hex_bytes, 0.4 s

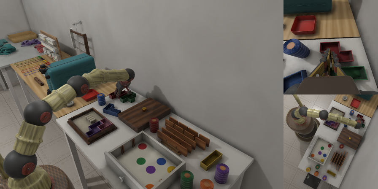R -233 834 1390, -40 79 47, 76 0 65, 2. Base. Camera 880, -3 52 85, 100 6 0

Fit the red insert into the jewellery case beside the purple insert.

A527CF4EB7DB7FB831FFE800800800
